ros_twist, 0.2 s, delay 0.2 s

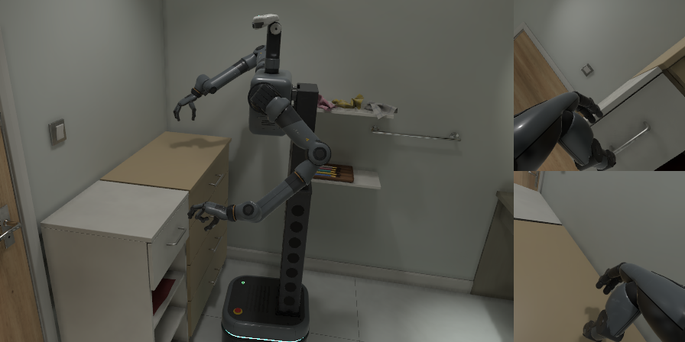R 523 -350 1138, 0 1 -100, 94 33 1, 62, tips 17 7 123, 27 86 124, 6 86 124, -16 86 121. L 280 403 934, 64 -6 -76, -76 6 -65, 62, tips 17 -7 123, 27 -86 124, 6 -86 124, -13 -40 67. Base. Camera -30 1776 1735, 6 -92 -38, -99 -9 5

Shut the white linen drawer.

finished: true
